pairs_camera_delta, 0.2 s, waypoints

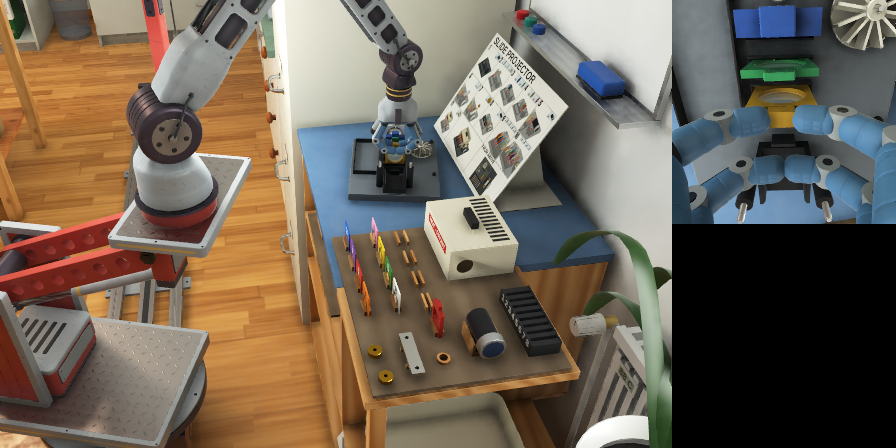R 147 -178 1622, 1 79 62, 100 3 -6, 13, tips 18 -16 130, 18 13 131, -18 7 127, -18 -7 127. Base. Camera 924, -1 -79 -61

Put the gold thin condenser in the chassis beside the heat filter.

position x=+0 y=+0 z=+0 grip=+3 thumb thumb_x=+0 thumb_y=-2 thumb_z=+0 index index_x=+0 index_y=+2 index_z=+0 middle middle_x=+0 middle_y=+2 middle_z=+0 ring ring_x=+0 ring_y=-2 ring_z=+0 | base forward=+0 left=+0 turn_left=+0.0
